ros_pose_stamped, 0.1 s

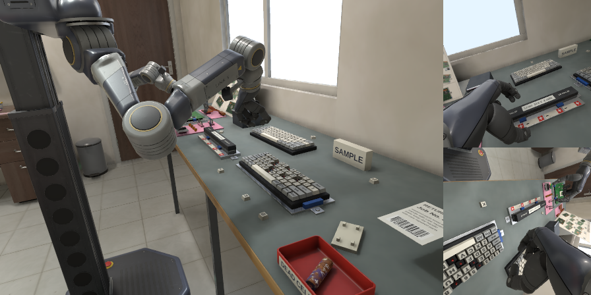R 501 -279 139, 56 -9 -83, -29 91 -29, 16, tips 17 25 106, 17 69 108, 7 44 75, -10 40 66, -21 39 59. L 398 71 133, 14 -43 -89, -99 -1 -15, 62, tips 15 -8 124, 23 -85 126, 6 -85 125, -10 -42 63, -22 -40 57. Base. Camera 131 -990 363, 30 89 -34, 93 -35 -8
right_pose: {position: {x: 0.5012, y: -0.2791, z: 0.1386}, orientation: {x: -0.182, y: 0.938, z: -0.103, w: 0.276}}
right_gripper: {position: 0.0160}
right_thumb: {thumb_x: 0.0173, thumb_y: 0.0253, thumb_z: 0.1062}
right_index: {index_x: 0.0172, index_y: 0.0686, index_z: 0.1078}
right_middle: {middle_x: 0.0066, middle_y: 0.0439, middle_z: 0.0746}
right_ring: {ring_x: -0.0097, ring_y: 0.0402, ring_z: 0.0656}
right_little: {little_x: -0.0214, little_y: 0.0395, little_z: 0.0594}
left_pose: {position: {x: 0.3984, y: 0.0711, z: 0.1331}, orientation: {x: 0.680, y: -0.696, z: 0.206, w: 0.102}}
left_gripper: {position: 0.0617}
left_thumb: {thumb_x: 0.0147, thumb_y: -0.0082, thumb_z: 0.1244}
left_index: {index_x: 0.0232, index_y: -0.0849, index_z: 0.1258}
left_middle: {middle_x: 0.0063, middle_y: -0.0849, middle_z: 0.1253}
left_ring: {ring_x: -0.0102, ring_y: -0.0416, ring_z: 0.0631}
left_little: {little_x: -0.0217, little_y: -0.0398, little_z: 0.0575}
base: {forward: 0.0000, left: 0.0000, turn_left: 0.000}

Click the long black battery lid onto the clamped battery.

right_pose: {position: {x: 0.5013, y: -0.2790, z: 0.1386}, orientation: {x: -0.182, y: 0.938, z: -0.103, w: 0.276}}
right_thumb: {thumb_x: 0.0172, thumb_y: 0.0254, thumb_z: 0.1062}
right_index: {index_x: 0.0172, index_y: 0.0685, index_z: 0.1077}
right_middle: {middle_x: 0.0066, middle_y: 0.0440, middle_z: 0.0747}
right_ring: {ring_x: -0.0097, ring_y: 0.0403, ring_z: 0.0651}
right_little: {little_x: -0.0207, little_y: 0.0390, little_z: 0.0595}
left_pose: {position: {x: 0.3759, y: 0.0962, z: 0.1486}, orientation: {x: 0.672, y: -0.701, z: 0.223, w: 0.085}}
left_gripper: {position: 0.0620}
left_thumb: {thumb_x: 0.0150, thumb_y: -0.0075, thumb_z: 0.1243}
left_index: {index_x: 0.0232, index_y: -0.0852, index_z: 0.1258}
left_middle: {middle_x: 0.0063, middle_y: -0.0857, middle_z: 0.1253}
left_ring: {ring_x: -0.0102, ring_y: -0.0413, ring_z: 0.0649}
left_little: {little_x: -0.0214, little_y: -0.0395, little_z: 0.0587}
